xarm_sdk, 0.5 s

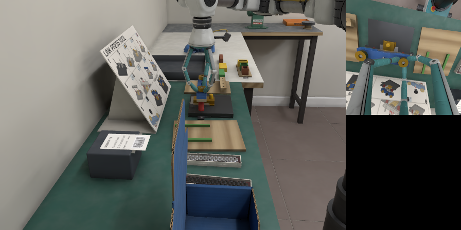R 468 -262 100, -1 1 -100, 30 95 1, 23, tips 0 -18 198, 17 8 199, -13 11 198. Base. Camera 410 744 480, 14 -89 -43, -99 -15 -2
arm.set_servo_cartesian([468.4, -262.1, 99.6, 179.5, -0.6, 162.4])
arm.set_gripper_position(111)
arm.move_thumb(0.0, -18.3, 197.9)
arm.move_index(16.5, 8.0, 198.6)
arm.move_middle(-12.7, 10.8, 198.3)
base.move(0.0, 0.0, 0.0)

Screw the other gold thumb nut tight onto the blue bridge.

arm.set_servo_cartesian([467.9, -261.8, 100.4, 179.6, -0.7, 161.7])
arm.set_gripper_position(99)
arm.move_thumb(0.0, -19.3, 197.9)
arm.move_index(16.9, 8.2, 199.1)
arm.move_middle(-12.6, 10.8, 198.4)
base.move(0.0, -0.1, 0.0)
